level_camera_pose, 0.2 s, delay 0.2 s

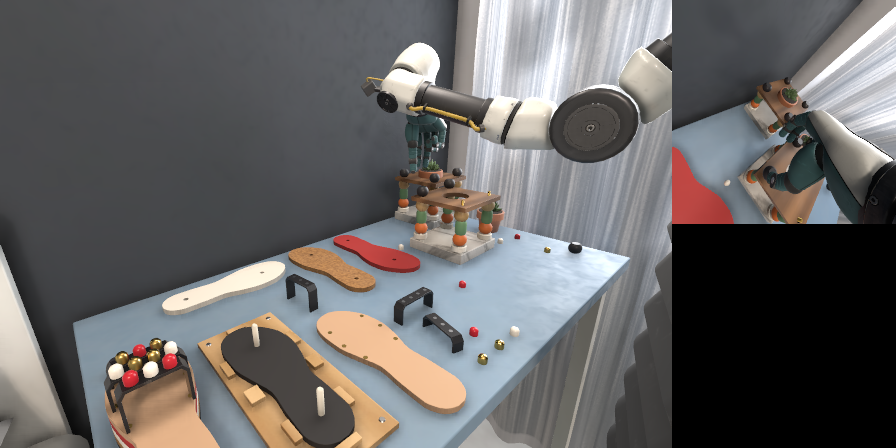R 184 149 817, 0 100 0, 45 0 89, 57, tips 15 11 124, 24 83 125, 6 83 126, -10 40 66, -22 39 59. Base. Camera 346, -1 33 94, 100 4 0
R546537454500600500545500589057t500500500i500500500m500500500r500500500l500500500 B500500500

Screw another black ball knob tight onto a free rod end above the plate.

R531545448500600500498500600057l501500500
